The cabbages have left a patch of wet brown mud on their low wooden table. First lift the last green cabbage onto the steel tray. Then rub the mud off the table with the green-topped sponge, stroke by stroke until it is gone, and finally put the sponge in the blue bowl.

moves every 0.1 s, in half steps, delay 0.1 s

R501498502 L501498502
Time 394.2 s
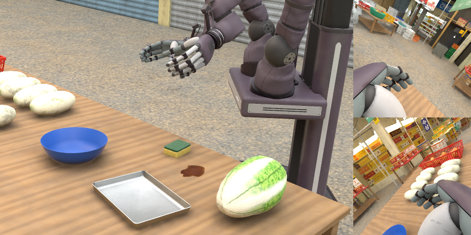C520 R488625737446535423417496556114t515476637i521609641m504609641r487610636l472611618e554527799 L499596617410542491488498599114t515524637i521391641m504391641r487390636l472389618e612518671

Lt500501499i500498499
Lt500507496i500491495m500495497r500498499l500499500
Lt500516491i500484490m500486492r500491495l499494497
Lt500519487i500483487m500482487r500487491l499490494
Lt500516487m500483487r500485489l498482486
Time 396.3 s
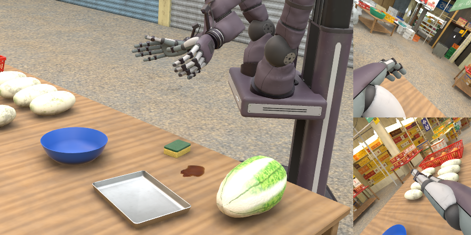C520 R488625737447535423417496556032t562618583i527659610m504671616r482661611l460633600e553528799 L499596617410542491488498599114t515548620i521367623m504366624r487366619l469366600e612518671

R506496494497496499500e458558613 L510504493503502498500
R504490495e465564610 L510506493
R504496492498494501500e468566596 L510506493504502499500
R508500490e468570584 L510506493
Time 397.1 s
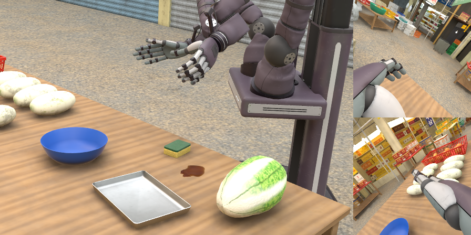C520 R491626734451536421415498552032t561618583i527659610m504671616r482661611l460633600e541550831 L502599614411545494490494599114t515548620i521367623m504366624r487366619l469366600e613518671

R509502489499494498500e487540528 L511508491503500498500
R518508473498488497500e473592549 L524518482509502496500
R530514456498482494500e460660573 L539532469516506492500
R540516444497478492500e459710571 L550544459519508489500
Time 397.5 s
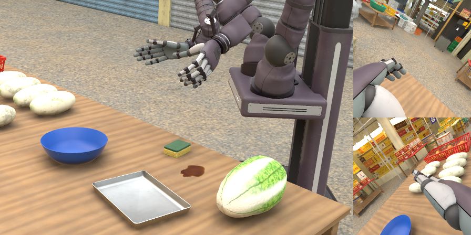C520 R493627731454536419413499549032t561618583i527659610m504671616r482661611l460633600e538559837 L504601613411546496491491599114t515548620i521367623m504366624r487366619l469366600e613518671

R550516435496472493500e467674537 L562554449523508487500
R560522421494466492500e469608497 L574564441528506484500
R567526409496462491500e464554464 L585570436533506480500
R568530404497462488500e459534450 L590572437534504479500
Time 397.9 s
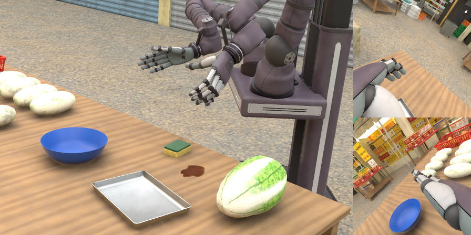C520 R502630719470537412406505534032t561618583i527659610m504671616r482661611l460633600e531589845 L514611604415553508495477597114t515548620i521367623m504366624r487366619l469366600e613519669

R567530402497462488500e458530441 L592570440534502479500
R565532403497462488500e459528436 L595570441533500478500
R566532405497462488500e462528432 L596568443535498477500e438512455
R566532405498464487500e463528431 L600568445537496475500
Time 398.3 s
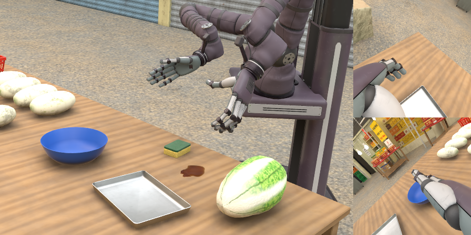C520 R515636700495536407401512510032t561618583i527659610m504671616r482661611l460633600e523595835 L531625594423560522492457590114t515548620i521367623m504366624r487366619l469366600e608520662

R566534405498464487500e465528422 L602564451537496475500
R568534404497464488500 L603562453537494475500
R568536404497464488500 L602558458538492477500
R566536405497464488500 L600556462538490477500
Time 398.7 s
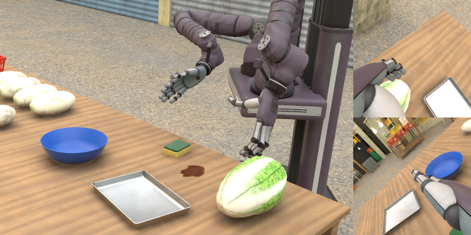C520 R528643682519534408403520487032t561618583i527659610m504671616r482661611l460633600e516601821 L549637585432564534482440578114t515548620i521367623m504366624r487366619l469366600e592525653

R565538403498466489500 L599554465538490477500
R566538405498466489500e483522403 L599552468536490478500
R568540404498466489500 L593560474536488478500
R566540405497466488500 L583574483534488479500
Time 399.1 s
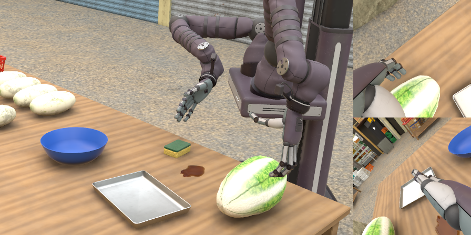C520 R541649664542530414410527465032t561618583i527659610m504671616r482661611l460633600e512605803 L567648578438564546468427560114t515548620i521367623m504366624r487366619l469366600e577537639

R567540402497466488500 L553594500528490484500
R565542403498468489500 L520604515518494491500e468584449
R566540405498468489500 L496594522508496494500
R564540409498470489500 L486572522
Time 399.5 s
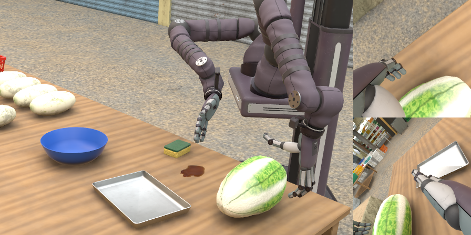C520 R554657647562524425422532446032t561618583i527659610m504671616r482661611l460633600e512607783 L578664577442561553456421543114t515548620i521367623m504366624r487366619l469366600e571553626

R552532424497476492500 L488542515
R540526442499482496500
R523514466501490497500
hold
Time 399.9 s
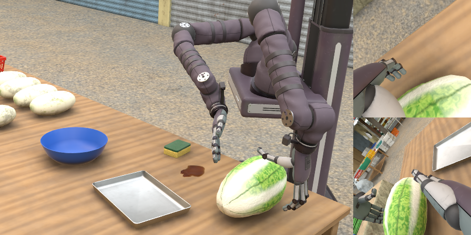C520 R565663633575520437434535433032t561618583i527659610m504671616r482661611l460633600e516606763 L576674580442562554455421542114t515548620i521367623m504366624r487366619l469366600e568559624

hold
hold
hold
hold
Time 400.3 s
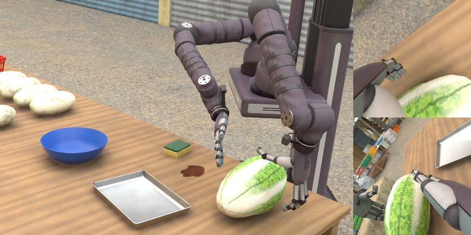C520 R566664631576519438436536432032t561618583i527659610m504671616r482661611l460633600e517605760 L576674580442562554455421542114t515548620i521367623m504366624r487366619l469366600e567559624

hold
R501496502 L501496502
hold
hold
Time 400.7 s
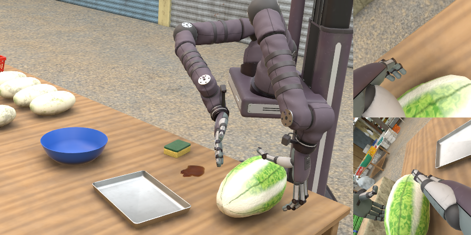C520 R566664631576519438436536432032t561618583i527659610m504671616r482661611l460633600e517605760 L576674580442562554455421542114t515548620i521367623m504366624r487366619l469366600e567559624

hold
R509516496 L492514513
R519534489498498501500 L481530525
R531552482 L467546541
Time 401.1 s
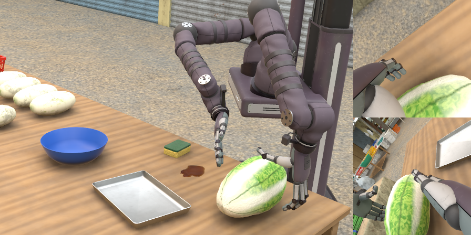C520 R566665630576519438436536432032t561618583i527659610m504671616r482661611l460633600e517606760 L576674580442562553455421542114t515548620i521367623m504366624r487366619l469366600e567559624

R537556475 L459548547500498500500
R539544472 L459538547
R536528471500500500500 L461524543
R531512474 L466510535
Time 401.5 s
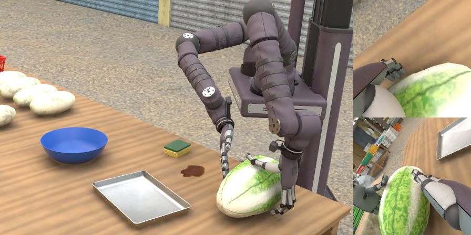C520 R573675625577519439437536431032t561618583i527659610m504671616r482661611l460633600e521617754 L568683589442562553454421541114t515548620i521367623m504366624r487366619l469366600e563560626

R527506479 L473504528
R520500487 L480504523
Rm502497503 Lm500504501
Ri501496505 Lt497500500r501502501
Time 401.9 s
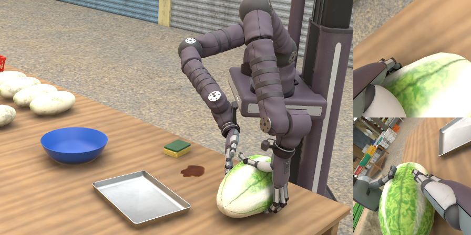C520 R576676622575520437434535433036t561618583i526663605m502675612r482661611l460633600e522619752 L565683591442562552453422542114t517548620i521365622m504363622r487364618l469366600e562558627

Ri502495506m503494507 Li500503502m501506502
Ri502494507m503495506 Lt496500499i500504502m501506503r501503501
Ri502493508 Lt496500499m501507503
R516496499i502493508m504494507 Li500504502
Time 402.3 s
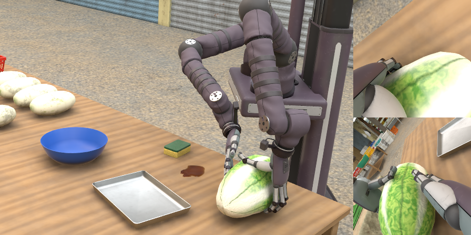C520 R575676622574521436433536435035t561618583i526663605m503674612r482661611l460633600e522620752 L565683592442563552453422542114t516548620i521365622m504363621r487365618l469366600e561558628

Ri502493508 Lt497500500i500505503m501508504r501503502e516496494
Ri502493508m503494507 Lt498500500m501509504r501504502e535486491
Ri502492509m503494508 Le550480488
Ri501492509m503493508 Lt497499500m500509504e553480489
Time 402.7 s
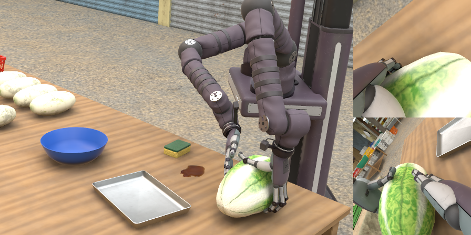C520 R575676622573521435433536435035t561618583i527662606m504674612r482661611l460633600e522621752 L565683591442562552453422542114t514548620i521365623m504364622r488365618l469366600e564557627

Ri501492510m503492510 Li499505503m500510504e551484490
Ri501491510m503492510 L487506513t498499500e549486491
Ri501491510m503491510 Lt499499500i500506503m501511504e548490492
Ri501492508 Lt500499500m501511504r501504502e548490492
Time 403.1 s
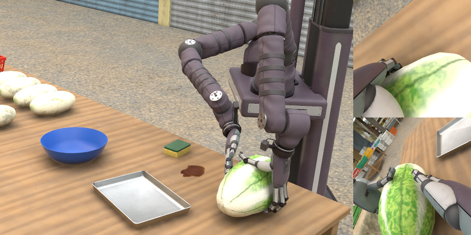C520 R575676622573521435432536436033t561618583i527661609m504673615r482661611l460633600e522621752 L565683591442562553453422542114t514548620i521366623m504364623r487365618l469366600e574553625

Ri501492508m503490510 Lt501500500e545492492
R518494498m503492507 L486504514t499499501m501512504e543494493
R518484498500486500500m503493507 L486496514504500507500i500506503
R517472496505484504500 L486488514508498512500t499499501m501513504
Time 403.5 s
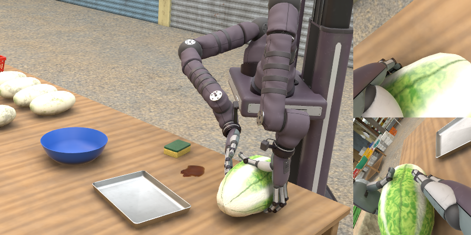C520 R575676622573521435432536436031t561618583i527659610m504671616r482661611l460633600e522621752 L565683591442562553453422542114t516548619i521366623m504364623r487365618l469366600e583551624

R516460494508482509500 L485478513511496517500t501499501r500505502
R512452492509480513500 L482470509515494519500t501499501i499508503m500515505
R513450491511478517500m506492509 L484464506516494520500m500516505r500507503
R512452489512476518500i505492508m507492509 L483466504517492522500i499509504m500517505
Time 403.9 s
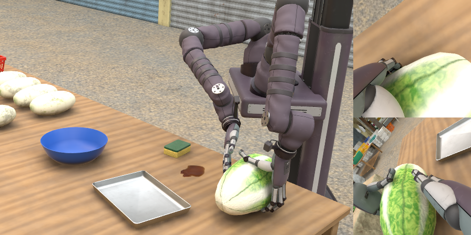C520 R574673622573530438432537437033t561618583i525660609m502672615r482661611l460633600e523604747 L564681592437555555459416536114t515548620i521364623m504363622r488364618l469366600e588552623

R509454489514476522500m507491509 L482470505518490524500m500518505r500508503
R508456490516474523500i505492509 L479470505521488527500i499510504
R507456488518472527500m506491510 L477470506523488530500t501500500m500519505r500508503
R506454487519470528500m506491510 L474470505524486532500i499511505m500520505r501509503
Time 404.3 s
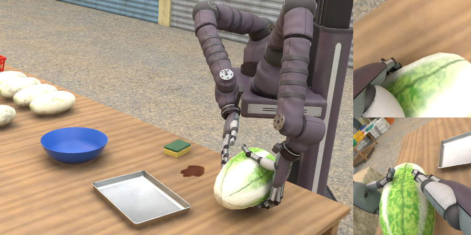C520 R572667621571546447431535437032t561618583i526660609m504671615r482661611l460633600e536576736 L562677591427539555469408525114t515548620i521365622m504363622r487364618l469366600e592554620

R504454485520470530500 L474470505525486534500r501509504
R506458487522470529500m505490510 L472470505523486535500m501521505r501509504
R506462487520470530500 L472470505522484536500t499500500i500511505r501509504
R505468489520470530500m505490510 L470472506520484537500m501521506
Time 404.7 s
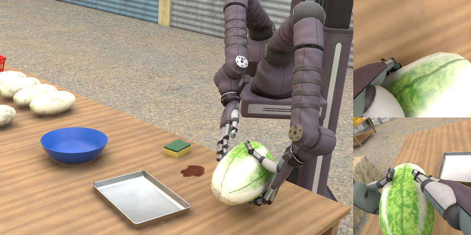C520 R568660620565565461431530434032t561618583i527659610m504671616r482661611l460633600e564556725 L560673591417517552486401509114t516548620i521365622m504364622r487365618l469366600e598561616

R506474491520472530500 L470472506520484537500t499500501m501522506r501509504
R504478492520472530500i504493507 L468472507519484535500i499511506m500522506
R506480494520472530500 L468470507517484537500m500523506r500510504
R504482495520470530500 L468470507516484538500i499512505
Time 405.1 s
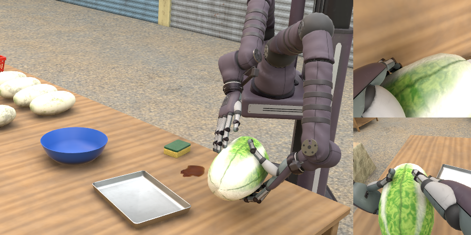C520 R565655619553581476432523430031t561618583i527658611m504670617r482661611l460633600e584553720 L557670590410493544507400497114t515548621i521366623m504364622r488365618l469366600e605568612

R502484496518472531500i504494506 L467468505517484539500t499501498i499512505m500523506
R499486498517472529500i503495505 L466468506515484540500t499501498m500524506
R494484502517472525500m506492508 L467468508514482539500t500501498r501510505
R486482504515472519500i503496504m505493507 L467468508512482540500
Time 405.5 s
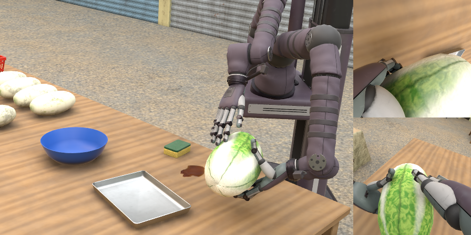C520 R562651618536593489436516425030t561618583i528658612m504669618r482661611l460633600e595554717 L553667590411469533529405490114t515548620i521366623m504365622r487365618l469366600e610576610

R477478508512474514500i503496503 L466466506512482540500m501525506
R468472510508476509500i502497502 L463466506511482538500e528542495
R450456512508482504500i501499501m503495505 L448466508507476529500t500500499
R435442517507492500500i499498502e454496507 L431466512502468518500t501500500m500526506
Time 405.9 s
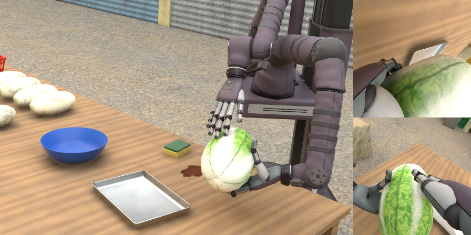C520 R557646619524597498444512418028t561618583i530655614m507668619r482661611l460633600e595554718 L549664590417448520550414488114t516548619i521367623m504365623r488365618l469366600e616585609

R421436536504502499500i498504497m500497503e463482517 L414474519501462509500r501511505
R418440560501510504500i497505495m499501499 L404482521502460503500
R423456583498516508500m497505495 L399492522504458502500l500501501
R429472596499520510500m496506494 L395494523504458502500i500507502
